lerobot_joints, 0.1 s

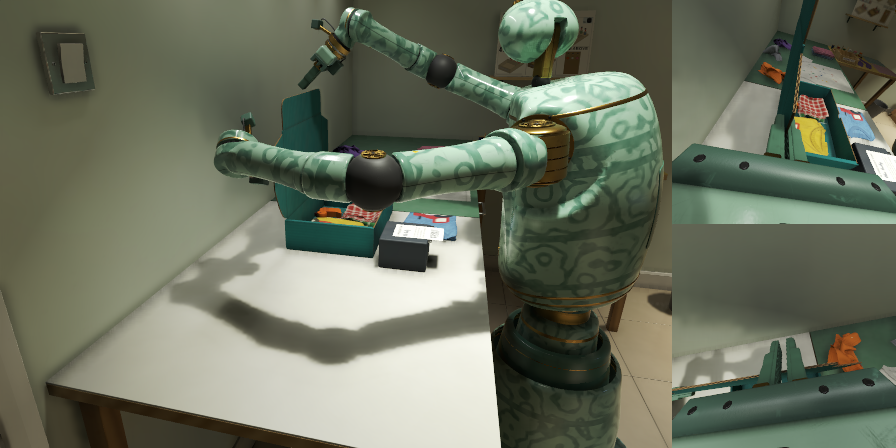R joints 124 9 -77 57 97 -94 65, 732 -50 1168, 70 12 -71, 20 -98 2, 9. L joints 99 50 -82 64 -52 81 -101, 651 236 1000, 17 -91 -37, -98 -19 1, 2. Torso joints 210. Base. Camera 91 1106 1266, 40 -84 -37, -91 -42 0
{"right_j1.pos": 123.5, "right_j2.pos": 9.4, "right_j3.pos": -76.9, "right_j4.pos": 57.2, "right_j5.pos": 97.5, "right_j6.pos": -93.6, "right_j7.pos": 64.7, "right_grip.pos": 8, "left_j1.pos": 98.7, "left_j2.pos": 50.5, "left_j3.pos": -81.8, "left_j4.pos": 64.2, "left_j5.pos": -52.3, "left_j6.pos": 81.2, "left_j7.pos": -101.3, "left_grip.pos": 2, "t1.pos": 209.8, "forward.pos": 0.0, "left.pos": 0.0, "turn_left.pos": 0.0}

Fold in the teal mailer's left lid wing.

{"right_j1.pos": 123.2, "right_j2.pos": 9.3, "right_j3.pos": -77.0, "right_j4.pos": 56.9, "right_j5.pos": 97.1, "right_j6.pos": -93.2, "right_j7.pos": 64.4, "right_grip.pos": 8, "left_j1.pos": 98.8, "left_j2.pos": 50.5, "left_j3.pos": -81.8, "left_j4.pos": 64.1, "left_j5.pos": -52.3, "left_j6.pos": 81.3, "left_j7.pos": -101.2, "left_grip.pos": 0, "t1.pos": 209.8, "forward.pos": 0.0, "left.pos": -0.1, "turn_left.pos": 0.0}
